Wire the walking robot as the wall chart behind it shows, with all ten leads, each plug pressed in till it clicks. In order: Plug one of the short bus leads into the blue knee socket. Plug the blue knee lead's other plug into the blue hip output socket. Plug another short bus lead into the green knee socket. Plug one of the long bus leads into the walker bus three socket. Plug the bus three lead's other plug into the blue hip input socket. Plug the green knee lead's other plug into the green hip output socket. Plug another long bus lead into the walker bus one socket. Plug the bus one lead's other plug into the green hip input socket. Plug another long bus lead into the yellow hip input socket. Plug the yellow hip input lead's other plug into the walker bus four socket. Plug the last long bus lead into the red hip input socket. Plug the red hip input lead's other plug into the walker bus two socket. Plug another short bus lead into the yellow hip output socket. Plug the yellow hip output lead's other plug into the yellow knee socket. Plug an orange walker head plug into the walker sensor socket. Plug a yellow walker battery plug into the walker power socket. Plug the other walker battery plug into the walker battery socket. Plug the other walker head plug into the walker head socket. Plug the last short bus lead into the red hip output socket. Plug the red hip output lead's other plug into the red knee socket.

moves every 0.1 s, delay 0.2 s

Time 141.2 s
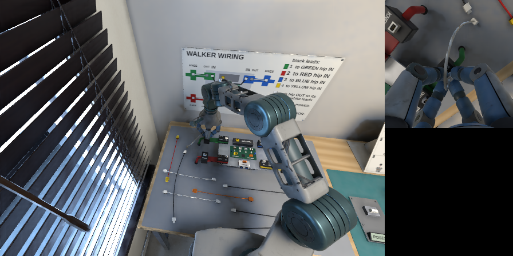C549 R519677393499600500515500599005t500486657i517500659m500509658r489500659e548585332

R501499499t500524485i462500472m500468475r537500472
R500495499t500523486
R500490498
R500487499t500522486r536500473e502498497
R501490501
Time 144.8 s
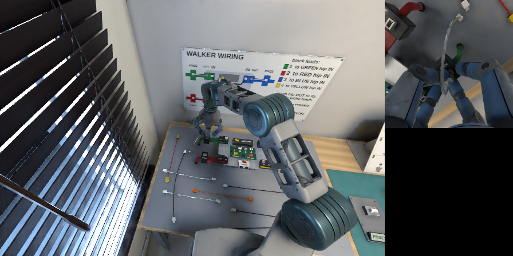C549 R519677395500600501515499599002t500487657i528500660m500509657r471500659e548586333

R500506500
hold
hold
R500507500
R500509500
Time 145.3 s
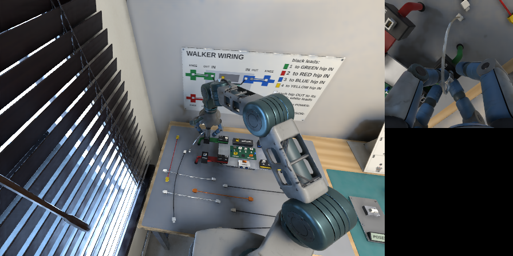C549 R519677395500600501515499599002t500487657i528500660m500509657r471500659e548586333

hold
R500507500
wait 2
R500503500
R500500500
R500499500
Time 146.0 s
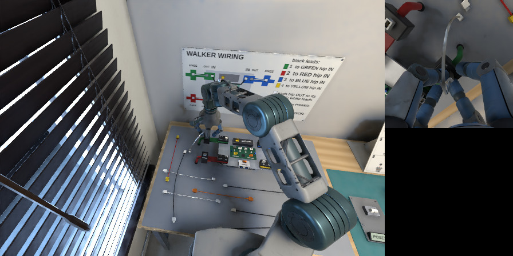C549 R519677395500600501515499599002t500487657i528500660m500509657r471500659e548586334

hold
hold
Rt500492499m500506501
hold
Rt500492498m500506500
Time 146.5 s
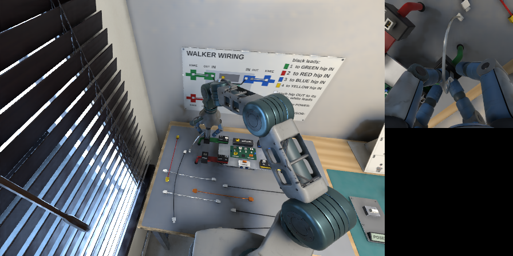C549 R519677394500600501515499599004t500487656i528500660m500509657r471500659e548586333

Rt500489500m500506500
Rt500494501i501500499m500506500r500500499
Rt500498502m500505500r499500498
Ri502500498r499500499
hold
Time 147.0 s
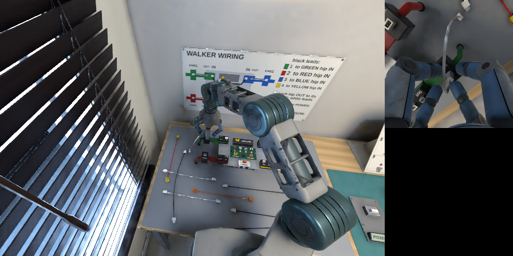C549 R519677394500600501515499599025t500475657i529500659m500519657r471500658e548586333

hold
R500491500
R500482500500502500500
R500482500500510500500
R500490500499518500500
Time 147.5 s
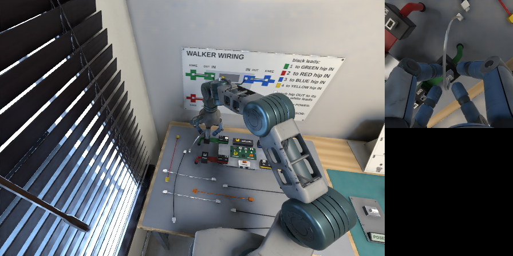C549 R519672394500600501518499598025t500476657i530500658m500520657r470500658e548584332

R499496500500524500500
R500498500500528500500
R500499499500530500500e500501500
R500499500500530500500
R500497500500529501500
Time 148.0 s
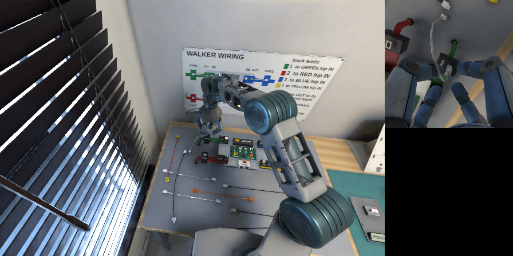C549 R519670394501600500558499582025t500476657i530500658m500520657r470500658e548583332

R500492500500527501500
R501479500500517500500
R500465500500507500500
R500463500
R500470500
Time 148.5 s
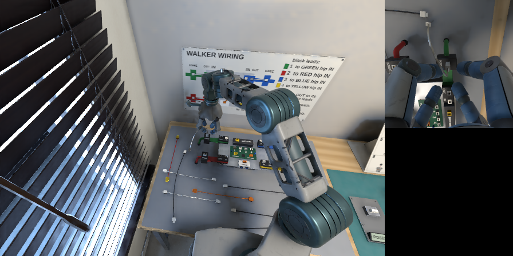C549 R519662394500600500584500555025t500476657i530500658m500520657r470500658e549579330

R500483500
hold
hold
hold
hold
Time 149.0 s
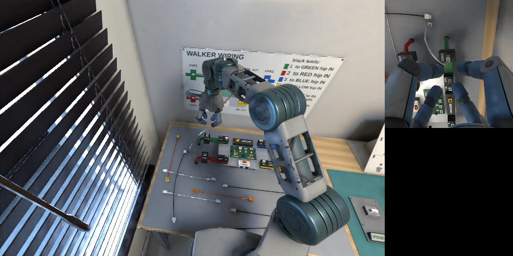C549 R519653394500600500584500555025t500476657i530500658m500520657r470500658e549576329

hold
R491500501500506500500e495505503
R482501501500513500500e490507504
R471502502500520500500
R465502503500525500500
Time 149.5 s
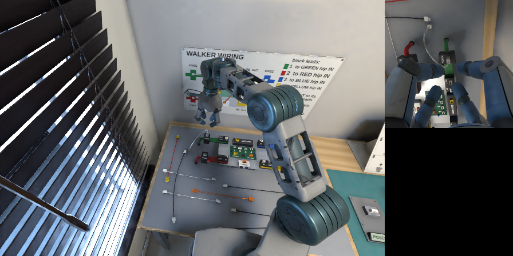C549 R514654395500600500590500543025t500476657i530500658m500520657r470500658e547578330

R461502503500528500500
R462503503500527500500
R469502503501522500500
R477501502501517500500
R488500500501509500500
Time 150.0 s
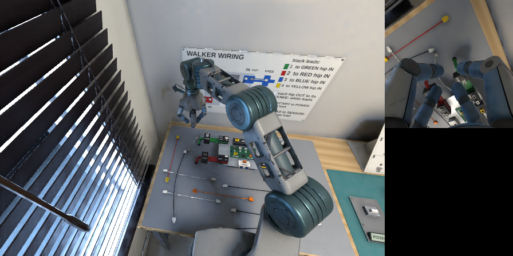C549 R496655396500600500600500499025t500476657i530500658m500520657r470500658e534581335

hold
R500500500500500500500
hold
hold
Ri494500500m500504501r506500500
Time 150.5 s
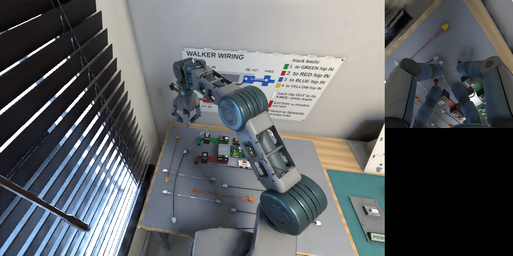C549 R494655397500600500600500494025t500476657i530500658m500520657r470500658e531582335

hold
Rm500504500
hold
hold
hold
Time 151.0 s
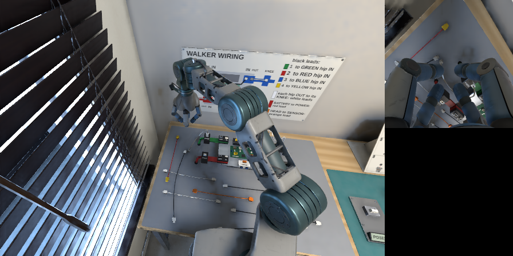C549 R494655396500600500600500494029t500476657i525500658m500524657r476500658e531582335

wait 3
R503499500500492500500
R506499499500483500500
R509498499499474501500e510501499
R511498499499467501500e511502500
R513498499500463500500e510499497
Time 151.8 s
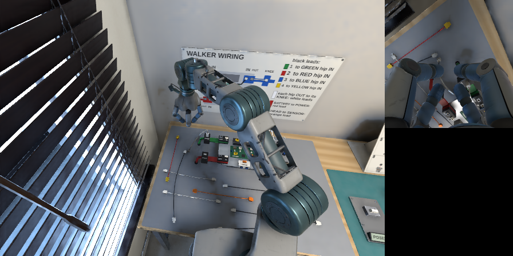C549 R496654396500600500599500517029t500476657i525500658m500524657r476500658e533582335

R513498498500462500500e510498496
R513497499500461500500e510499497
R513498500500461500500
R513498499500461500500
R513498498500462500500
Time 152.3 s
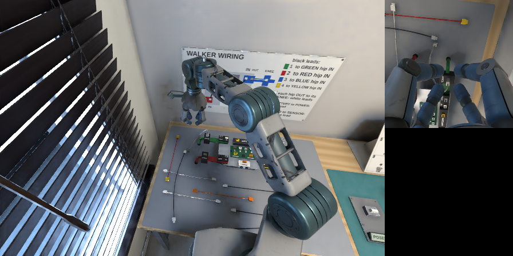C549 R503653396500600500564500577029t500476657i525500658m500524657r476500658e539581333

R513498499500462500500
R513498499500461500500
R512498499500461499500
R513497499500461499500e508502496
R513498499500461500500
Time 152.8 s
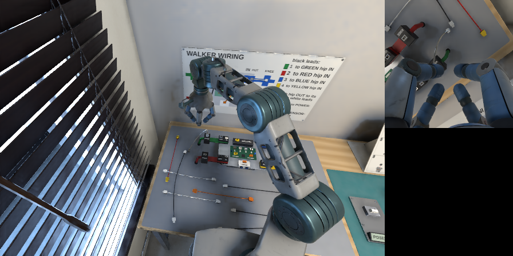C549 R509652395500600500497500600029t500476657i525500657m500524657r476500658e543579331

R513498498499462500500
R513498498499462500500
R512500499500463500500
R511507499500468500500
R508516499500476500500
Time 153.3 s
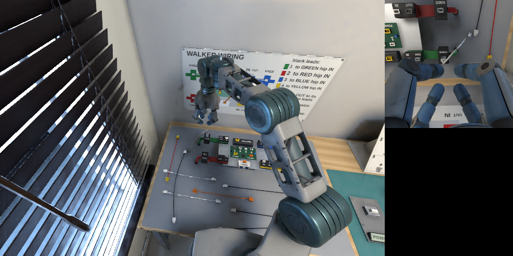C549 R516652394500600500433500574029t500476657i525500657m500524657r476500658e548579330

R504526500500486500500
R502531500500494500500e501512502
R501534500e500514503
R500532500500502500500e499512503
R500521500500512500500e499508503
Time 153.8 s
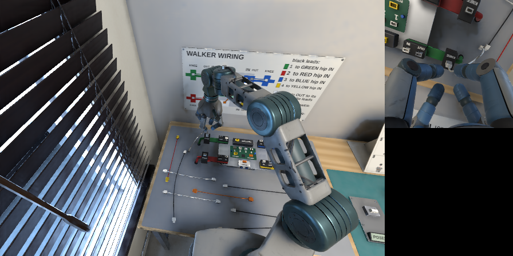C549 R519665394500600499417500555029t500476657i525500658m500524657r476500658e549584331

R500509500501523500500e499503501
R501502500501530500500e500501500
R501501500500533500500
R500500501500534500500
R500499500500534500500
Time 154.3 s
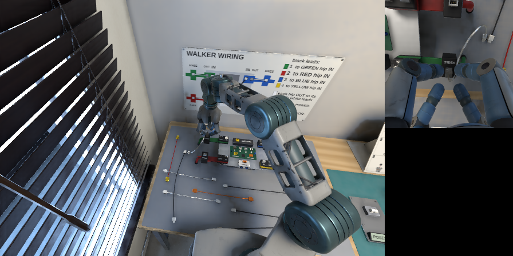C549 R519671394500600500452500587029t500476657i525500658m500524657r476500658e549586332

R501497500500532500500
R501492500500528500500
R500477500500517500500
R499464500500506500500
R500462500
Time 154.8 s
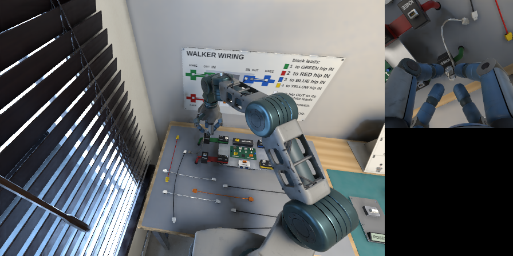C549 R519664394500600500496500600029t500476657i525500658m500524657r476500658e549583331

R500469500
R500482500
hold
hold
hold
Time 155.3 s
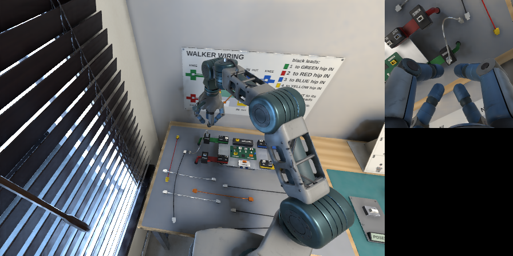C549 R519653394500600500495500600029t500476657i525500658m500524657r476500658e549578329

R496500500500508500500e498505502
R491501501500517499500
R487502501500526499500
R484501501500533500500
R483501501500537500500
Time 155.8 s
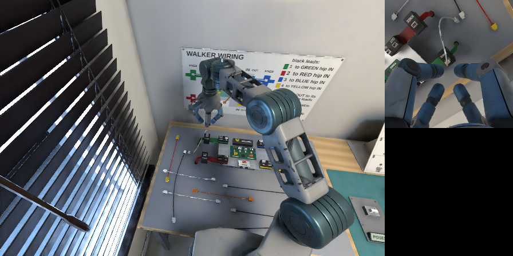C549 R515654394501600500524500597029t500476657i525500658m500524657r476500658e547580330

R482501501500538500500
R481501501501538500500
R481501501501538500500
R482501501500538500500e489504503
R481502501500538500500e488506504
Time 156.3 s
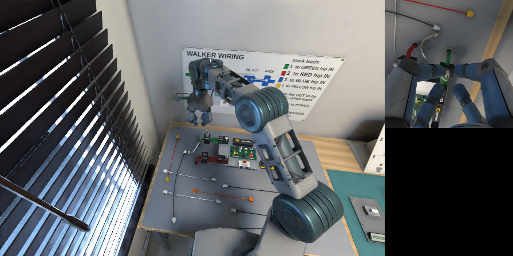C549 R506654395501600500577500563029t500476657i525500658m500524657r476500658e540580333

R482502501500537500500e489505503
R483501501501535500500e488504503
R486501501501529500500
R490500501500522500500
R495500500500512500500
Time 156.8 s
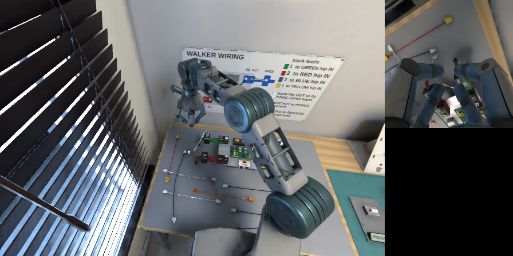C549 R497655396501600500600499504029t500476657i525500658m500524657r476500658e534583335

hold
hold
hold
R504500500500492501500
R508500499501483501500
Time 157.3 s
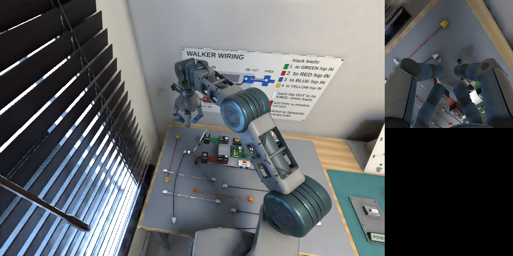C549 R495655396501600500600499493029t500476657i525500658m500524657r476500658e533583335

R513499499501474501500
R515499499500467500500
R517500499500463500500
R518500499500462500500
R518499499500462500500e513501497
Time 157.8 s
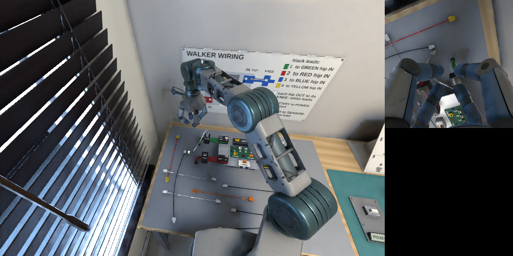C549 R502655395500600501591500542029t500476657i525500658m500524657r476500658e539581333

R518499499500462500500
R518500499500462499500
R518500498500462499500
R517500499500461500500
R517500499500462500500
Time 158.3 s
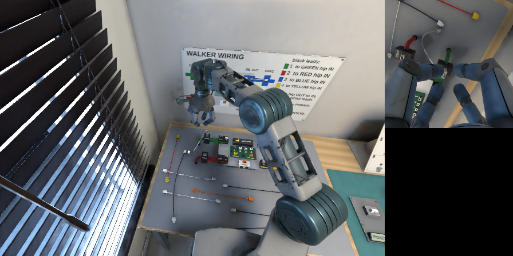C549 R511655395500600501541499591029t500476657i525500658m500524657r476500658e545580331

R515506499500468500500e510503498
R511515499500475499500e506508499
R508525500500485499500
R503530500
R500529500500502500500
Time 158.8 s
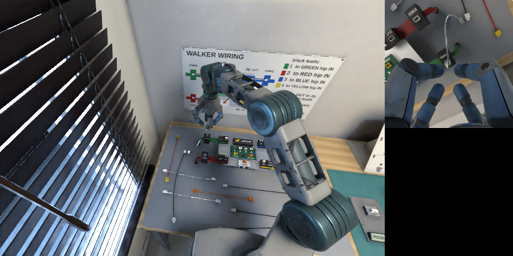C549 R518660394500600501490499600029t500476657i525500658m500524657r476500658e549582330

R500524500500509500500
R501514500500518500500
R501505500500527501500
R500500500500531501500
R500499500500531500500
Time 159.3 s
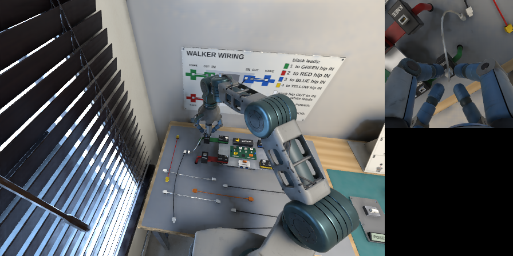C549 R519671394500600500520500598029t500476657i525500658m500524657r476500658e549585332

R499499500500530500500e499501501
R500500500500531500500
R501500500500531500500
R500500500500531500500
R499500500500530500500
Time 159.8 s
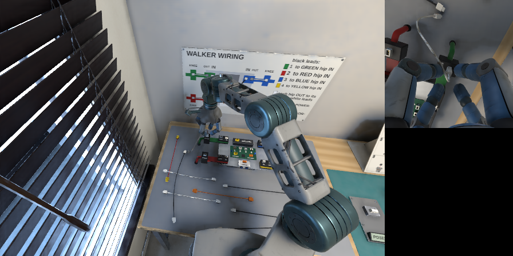C549 R519671394500600500566500575029t500476657i525500658m500524657r476500658e548585332

R500500500500530500500
R501500500500531501500e503501499
R500500500500531501500
R501500500500531500500
R499500500500530500500
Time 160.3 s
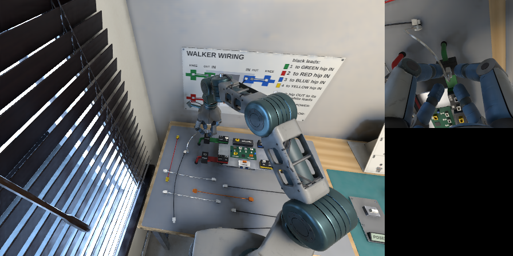C549 R518671394499600500598501522029t500476657i525500658m500524657r476500658e549584332

R500500500500526500500
R501499500500521500500
R500500500500512500500
hold
hold
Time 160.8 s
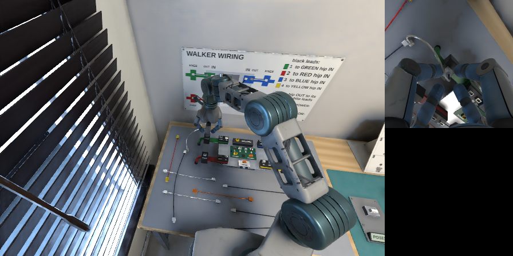C549 R518671394500600500599500485029t500476657i525500658m500524657r476500658e548583332

hold
hold
R500487500
R498474500500498499500
R488464500500497499500e494492496
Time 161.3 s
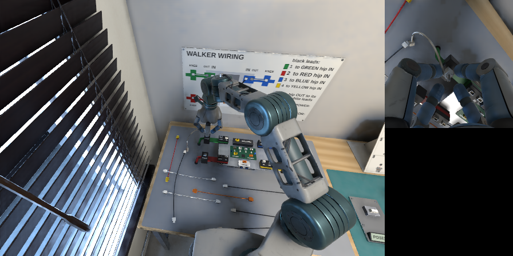C549 R518669394500600500599500485029t500476657i525500658m500524657r476500658e548583331

R475462501499496500500e487495501
R461474501499496500500e477501505
R451490502500496500500
R454499501
R466500501500498500500
